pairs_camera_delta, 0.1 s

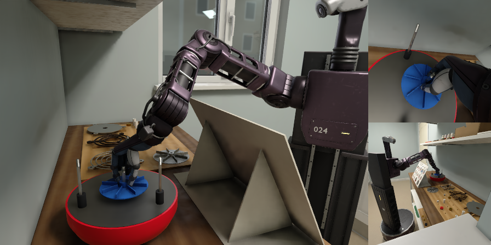R -138 134 556, -8 99 10, -91 -12 39, 12, tips 14 23 105, 13 56 106, 6 38 52, -8 36 47, -18 35 43. Base. Camera 375, 2 -97 -25

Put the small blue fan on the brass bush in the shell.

position x=-3 y=-25 z=-7 rotation rx=+0.0 ry=-0.5 rz=-0.2 grip=+21 thumb thumb_x=-1 thumb_y=-16 thumb_z=-1 index index_x=+0 index_y=+15 index_z=-1 middle middle_x=+0 middle_y=-2 middle_z=+6 ring ring_x=+0 ring_y=-1 ring_z=+3 little little_x=+0 little_y=-1 little_z=+2 | base forward=+0 left=+0 turn_left=+0.0
